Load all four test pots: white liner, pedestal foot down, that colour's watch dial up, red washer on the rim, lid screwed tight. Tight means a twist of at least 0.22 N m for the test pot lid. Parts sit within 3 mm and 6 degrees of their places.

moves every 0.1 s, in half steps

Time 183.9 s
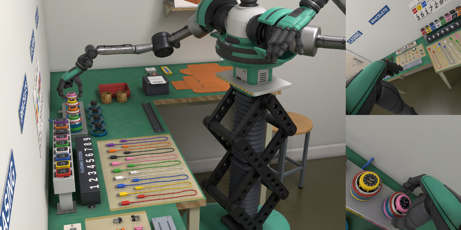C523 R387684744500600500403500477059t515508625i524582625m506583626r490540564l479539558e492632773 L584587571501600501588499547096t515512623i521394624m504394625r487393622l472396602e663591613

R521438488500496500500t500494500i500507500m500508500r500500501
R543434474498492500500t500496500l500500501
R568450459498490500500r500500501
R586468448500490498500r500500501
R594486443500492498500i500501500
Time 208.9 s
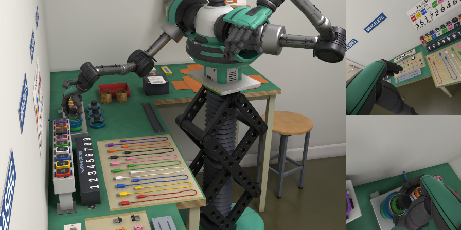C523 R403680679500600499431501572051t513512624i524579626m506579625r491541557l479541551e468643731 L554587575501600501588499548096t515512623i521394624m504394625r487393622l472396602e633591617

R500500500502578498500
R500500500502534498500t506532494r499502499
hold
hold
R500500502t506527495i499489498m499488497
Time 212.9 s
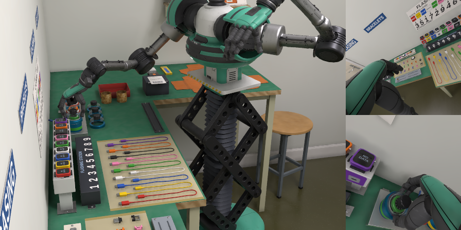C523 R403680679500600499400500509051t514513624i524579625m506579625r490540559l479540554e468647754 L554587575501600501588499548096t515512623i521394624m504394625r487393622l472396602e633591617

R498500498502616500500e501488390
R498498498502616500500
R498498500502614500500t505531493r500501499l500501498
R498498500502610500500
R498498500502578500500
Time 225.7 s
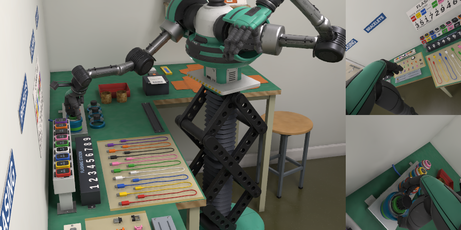C523 R403681679500600500454500589048t503515623i526578625m507579625r490540559l479540553e468637722 L554587575501600501588499548096t515512623i521394624m504394625r487393622l472396602e633591617

Rt522534492i495484497r500501498
Rt523534492m499484496r500501499
Rt524535491i494483497r500501499l500501499
Rt515520498i497491499m499491498
Rt501502500i500499500m500499500r500499500l500500501
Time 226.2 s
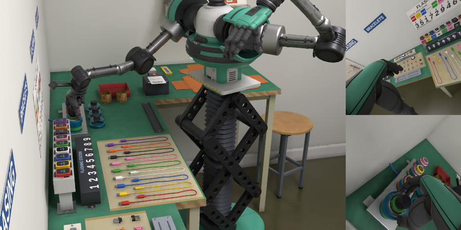C523 R404681679500600500458500591049t505515623i525579625m506578625r490542556l478542551e468637722 L554587575501600501588499548096t515512623i521394624m504394625r487393622l472396602e633591617

Rt499499500i502500500m500501500l500499501
R496498498t499499500i501501500m500502500
R498490498500500500500t500499500i500502500m500503500
R500476498500496500500t501498500i500503500m500503500
R502470502500486500500t505492500i499507500m500508500r500500503l501500502e510514505
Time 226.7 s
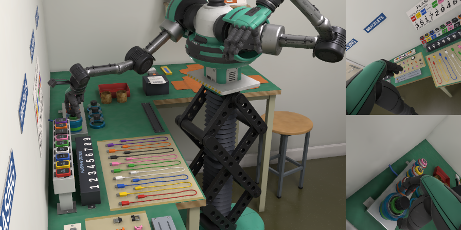C523 R403678679500600500457500590056t503511623i527582625m506583625r490540557l478541552e468636721 L554587575501600501588499548096t515512623i521394624m504394625r487393622l472396602e633591617

R507472509500476500500t509494501i498505500r500499504l500500503e523534512
R514482517500468500500t509497501i498502500m500503500l500499503e523546532
R517488528500464500500t507501501i498499500m500498500r500500505e517548552
R519494530500460500500l501498503e514544564
R521496530500460498500l501499503
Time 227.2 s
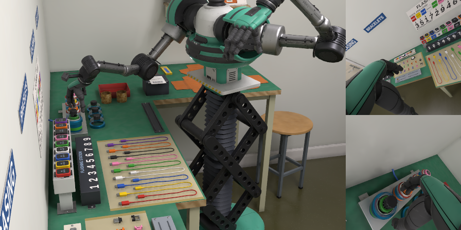C523 R407674684500600500431500573063t514507624i524585625m506586625r490540564l478539557e473647731 L554587575501600501588499548096t515512623i521394624m504394625r487393622l472396602e633591617

R521498530500460498500t501501500r500500502
R521500530500460500500r500500502l500500502
R521504530500460500500
R519504530500460500500
R519506532500460500500
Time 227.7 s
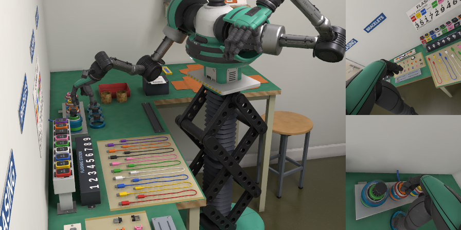C523 R412674692500600500410500543062t514508624i524585625m506586625r490540566l478539559e476654749 L554587575501600501588499548096t515512623i521394624m504394625r487393622l472396602e633591617

R519506532500460498500
R519508530500460498500
R519510530500460500500e513500576
R519512530500460500500
R519514530500460500500
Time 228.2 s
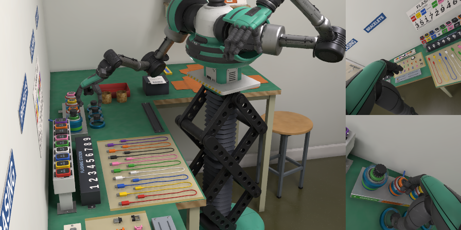C523 R417677700500600500400500508062t514508624i524585625m506586625r490540566l478539559e480655768 L554587575501600501588499548096t515512623i521394624m504394625r487393622l472396602e633591617

R517516528500460498500
R516520526498460498500
R514524523498460500500
R514528519500460500500
R511530515500462500500
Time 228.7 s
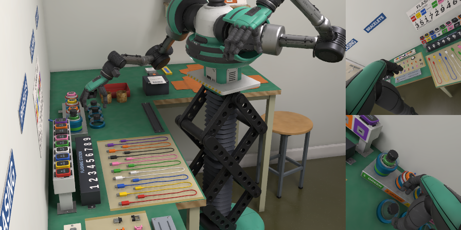C523 R421683706500600500404500472062t514508624i524585625m506586625r490540566l478539559e485651785 L554587575501600501588499548096t515512623i521394624m504394625r487393622l472396602e633591617

R505530511500470500500
R503526506498482500500
hold
R500504502500498500500
hold
hold
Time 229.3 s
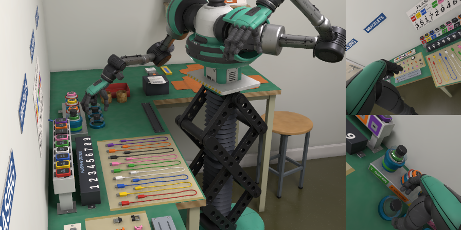C523 R422687707500600500408500461062t514508624i524585625m506586625r490540566l478539559e487649790 L554587575501600501588499548096t515512623i521394624m504394625r487393622l472396602e633591617

R500524500t501505500i500495500m500495500
R500544500
R502538502t500505500i500495500m500495500
Rt500504500i500495500m500495500
Rt500504500
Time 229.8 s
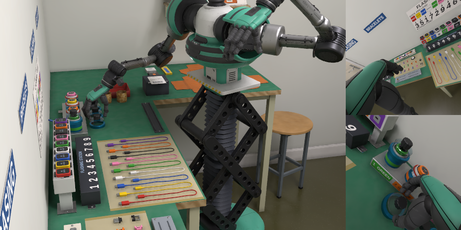C523 R422694707500600500408500461052t515513624i524580625m506580625r490540566l478539559e489650790 L554587575501600501588499548096t515512623i521394624m504394625r487393622l472396602e633591617

Rt500502500i500499500m500499500
Rt501512498i499494499m500494498r500500498l501501499
Rt500501500i500499500m500499500r499500500l501500501
Rt500505500i500496500m500496500r500500499l500500499
Rt499501501i500497500m500498501r500500501l500500501
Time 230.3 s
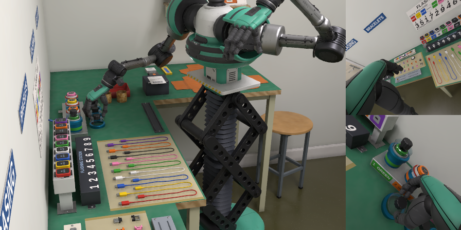C523 R422694707500600500408500461040t515520624i524575625m506575625r490540565l479539559e489650790 L554587575501600501588499548096t515512623i521394624m504394625r487393622l472396602e633591617

Rt500503500i500495500m500496500
Rt500504500i500495500m500496500
Rt500504500i500496500m500495500
Ri500495500m500496500
Rt500504500i500495500m500496500
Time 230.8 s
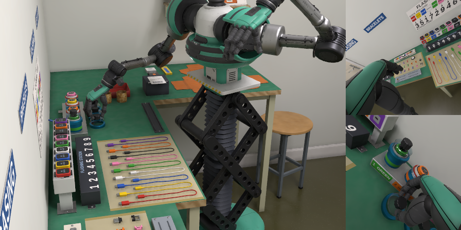C523 R422694707500600500408500461027t515526624i524568625m506568625r490540566l479539560e489650790 L554587575501600501588499548096t515512623i521394624m504394625r487393622l472396602e633591617

R500500500t500504500i500501500m500496500
Rt500499500m500495500
Rt500503499i500497499m500499499
Rt501510498i499493499m500497498r500500498l500500498
Rt501512497r500500497
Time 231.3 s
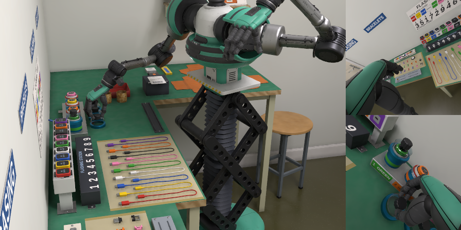C523 R422694707500600500408500461025t515526624i524566625m506566625r490540566l479539560e489650790 L554587575501600501588499548096t515512623i521394624m504394625r487393622l472396602e633591617

R500492500500498500500t500509498l501500497
R500476500500494500500t500510498m500496499r500500497
R498464500500488500500t501511497i499493498m500495498r500500497l501501497
R498462500500478500500r500500497
R498462500500470498500t501513497i499492498m500494498r500500497l500500498
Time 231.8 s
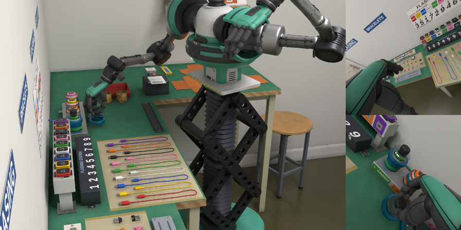C523 R422689707500600500411500455024t515528624i524566625m506566625r490540561l479540555e486647792 L554587575501600501588499548096t515512623i521394624m504394625r487393622l472396602e633591617

R496458500500464498500t501515496i499491498m500493498r500500497l500500498
R492456499500460500500t502517496m500492498l500500498
R490458499498460500500t502517495i499491497r500501498l500501498
R488458497498462500500
R486460495500462500500l500501499
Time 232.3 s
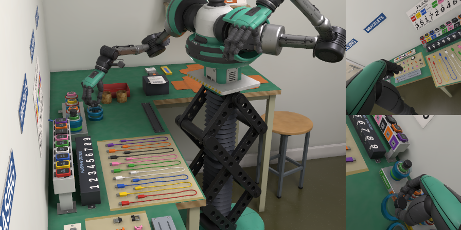C523 R420678707500600500430500428023t515528624i524565625m506566625r491540558l479540552e480639797 L554587575501600501588499548096t515512623i521394624m504394625r487393622l472396602e633591617

R480462494500460500500r499501499l500501499
R477464494500460498500
R473468493500462500500
R469472491498462500500r500501499
R465480490498460500500
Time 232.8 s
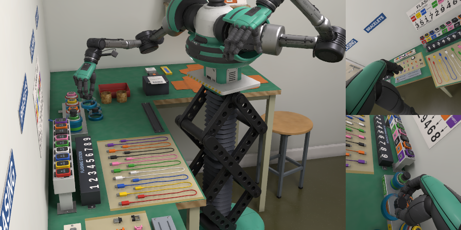C523 R414669705500600500462500407023t515528624i524565625m506566625r490542557l478542551e472635793 L554587575501600501588499548096t515512623i521394624m504394625r487393622l472396602e633591617

R461484488500460500500
R461490488500460500500
R461494488500462500500
R461500488500462500500
R459504488500462500500
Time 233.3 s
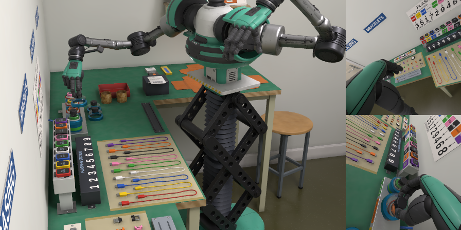C523 R404667702501600500496500400023t515528624i524565625m506566625r490542556l478542551e462634780 L554587575501600501588499548096t515512623i521394624m504394625r487393622l472396602e633591617

R467512491500464502500
R477520494500470502500
R488520499500480502500
R496510500500490500500
hold
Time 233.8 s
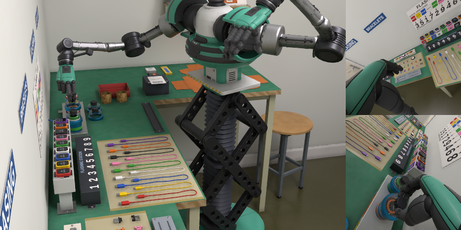C523 R398671700500600500519500402023t515528624i524565625m506566625r490542556l478542551e458632770 L554587575501600501588499548096t515512623i521394624m504394625r487393622l472396602e633591617

hold
hold
R498508502
R498516502
R500520502
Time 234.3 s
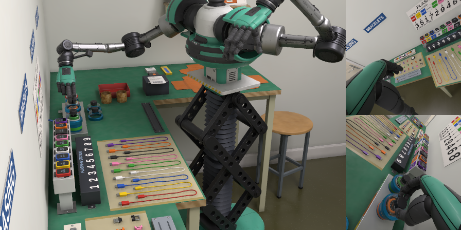C523 R398672700500600500519500402023t515528624i524565625m506566625r490542556l478542551e458632770 L554587575501600501588499548096t515512623i521394624m504394625r487393622l472396602e633591617

R500516500500508500500
R498510500500546500500
R498504502502588502500
R500502502502610502500
R500502502500614502500
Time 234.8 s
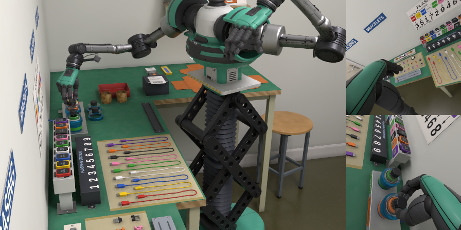C523 R398675701500600501460501408023t515528624i524565625m506565625r490542556l478542551e464636779 L554587575500600501588499548096t515512623i521394624m504394625r487393622l472396602e633591617

R500502502498616500500
R500502502500616500500
R500502500500618502500
R500502500502618502500
R500502500502618502500
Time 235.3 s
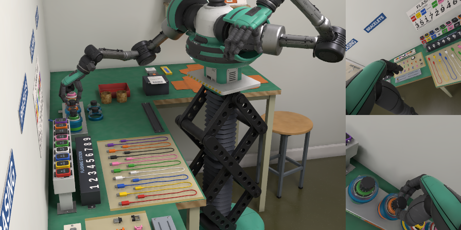C523 R398675701500600499401500487023t515528624i524565625m506565625r490542556l478542551e469644776 L554587575501600501588499548096t515512623i521394624m504394625r487393622l472396602e633591617

R498502502502618500500
R500502502502618500500t504517495i498491498r500501500
R500500500502616500500
R500500500502596500500
R500500500502574500500
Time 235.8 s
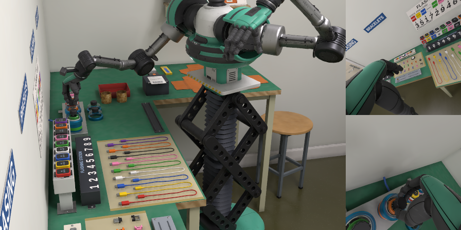C523 R398675701500600499431501573023t515527624i524565625m506565625r490543556l478542551e468647749 L554587575501600501588499548096t515512623i521394624m504394625r487393622l472396602e633591617

R498496500502560500500e519498407
R500498500502556500500e541504386
R502500498502538500500e535500411
R502500498502518500500
hold
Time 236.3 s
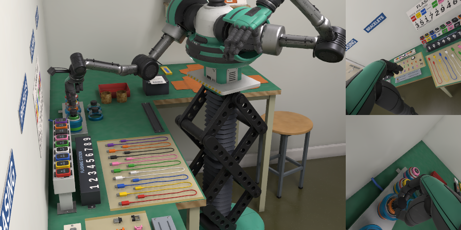C523 R398675701500600500460500591023t515527624i524565625m506565625r490543556l478542551e473646730 L554587574501600501588499548096t515512623i521394624m504394625r487393622l472396602e633591617

hold
Rt502511497i499494498m500495498
Rt500503500i500499500m500499500
Rt500499500i500501500m500501500
R500500500500492498500t500499500i500501500m500501500
R500502500500454498500t500498500i500502500m500502500
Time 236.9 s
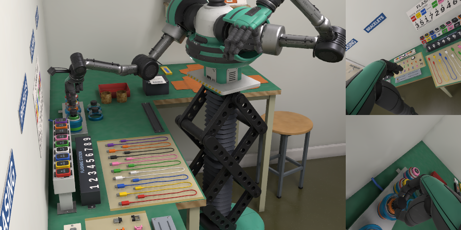C523 R398675701500600500459500591026t515526624i524567626m506567626r490543556l478542551e473647730 L554587575501600501588499548096t515512623i521394624m504394625r487393622l472396602e633591617

R500502500498414500500t500498500i500502500m500502500
R502500502498392500500t500493500i500507500m500507500r500499502l500499501
R502498502500388500500t500489500i500512500m500513500r500498504l500499504
R500498500500388500500t500486500i500514500m500514500r500499503l500499503
R500500500498388500500r500499506l501499505e506506601
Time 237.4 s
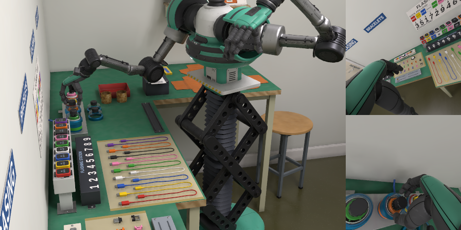C523 R398675701501600501403500524049t515515624i524579626m506580626r490541559l478541554e479656751 L554587575501600501588499548096t515512623i521394624m504394625r487393622l472396602e633591617

R500500502498386500500r500499505l500500503
R500500504498386500500r500499505l500500503
R498498504498388498500l500500502
R498498502496388498500
R496498502496388498500r500500501
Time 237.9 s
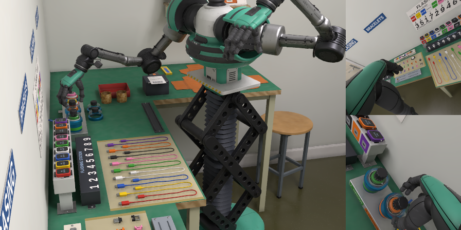C523 R399675701500600502428501430059t515509624i524584626m506584626r490540565l478540558e475650771 L554587575501600501588499548096t515512623i521394624m504394625r487393622l472396602e633591617

R496498504496388498500
R496496502498388498500l501499501
R498498502498394500500
R498514500496432500500
R500530500
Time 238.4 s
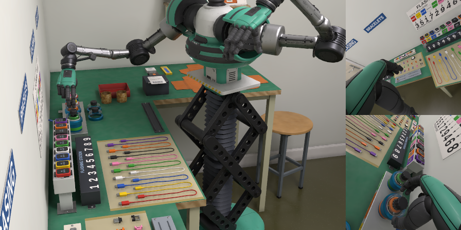C523 R398676701499600500509500400059t515509624i524584626m506584626r490540566l479539559e463640767 L554587575501600501588499548096t515512623i521394624m504394625r487393622l472396602e633591617

R500526502500496498500
hold
hold
hold
Rt500503500i499497500m500497500
Rt500505500i499495500m500495500
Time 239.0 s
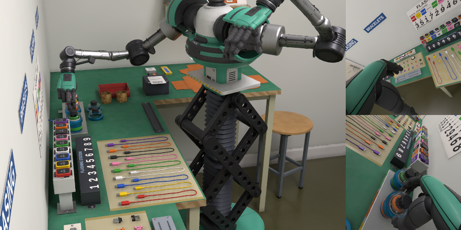C523 R398679701500600500511500401057t515511624i524582626m506583626r490540566l479539559e463640766 L554587575501600501588499548096t515512623i521394624m504394625r487393622l472396602e633591617

Rt500505500m500495500
R500500500500508500500t500505500i500501500m500500499
R500500500500544500500t500510499i500496499m500495498r500500499l500500499e528526521
R498502500502586500500t501521497i499490499m500490498r500500497l500500498
R500502500500608502500t503529494i499484498m500485497l500500497
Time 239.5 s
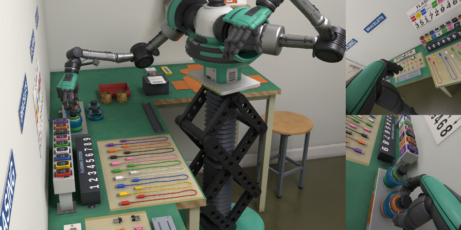C523 R398680701501600501471501404052t515514624i524581625m506581625r490540564l479539558e468645769 L554587575501600501588499548096t515512623i521394624m504394625r487393622l472396602e633591617

R500500500500612502500r500500497e554542519
R500500498500614502500t503529494i498484498m499485497r500500497l501501497
R498500498500614500500r500500497
R498500498502614500500r500500497l501501498
R500500498502614500500r500500497l500500498
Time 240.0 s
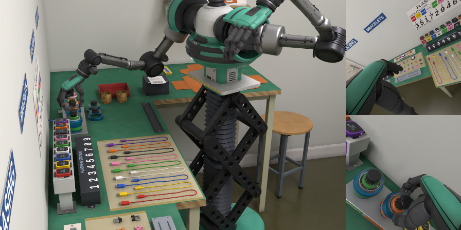C523 R398680701501600500404501473051t515514624i524580625m505579625r491540560l479540554e479654766 L554587575501600501588499548096t515512623i521394624m504394625r487393622l472396602e633591617

R500500498502614500500
R498500500502614500500t503530493m501487497r500501498l500500498
R500500500502614500500e481484408
R500500500504614500500
R498500500504614500500m500487497r499501499l500501499e467458402
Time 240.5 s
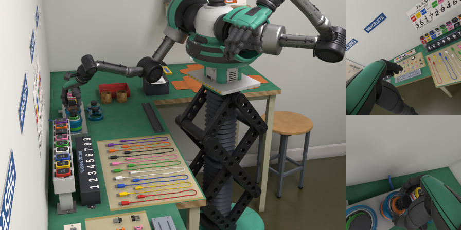C523 R398680701500600499420501560051t515513624i524579626m506579625r491541558l479540552e478654744 L554587575501600501588499548096t515512623i521394624m504394625r487393622l472396602e633591617

R500498500502606498500
R500498500502568498500
R500498500502528498500r500501499l500501499
hold
hold
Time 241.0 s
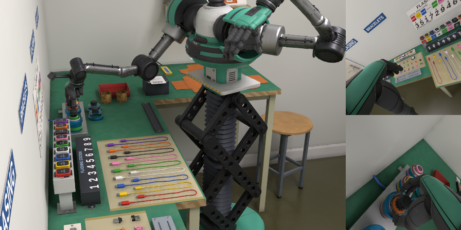C523 R398680701500600500460500591051t515514624i524580626m506579625r490542556l478542551e473647731 L554587575501600501588499548096t515512623i521394624m504394625r487393622l472396602e633591617

Rt502523496i499489498m500490498r500501499
Rt500508499i499496499m500497499r499500500
Rt500499500i500501500m500501500r500499500
R500498500500492500500t500499500i500501500m500501500r500499501
R500498500500456500500t500499500i500502500m500502500
R500500500500414500500t500498500i500502500m500502500
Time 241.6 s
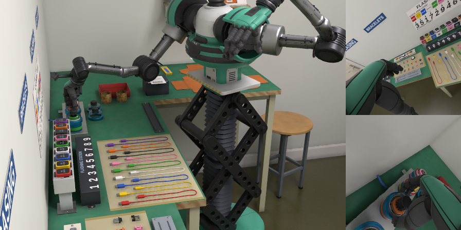C523 R397680701500600500449500586056t515511624i524581625m506582625r490541557l478542551e474649733 L554587575501600501588499548096t515512623i521394624m504394625r487393622l472396602e633591617

R502502500500390500500t500497500i500503500m500504500e524542603
R504500500500386500500t499497500m500502500
R504500500498386498500t500498500r500500502l500499501
R502502500498386498500t499500500r500499504l501498505
R500500500498386500500t500501500r500499503l500499504
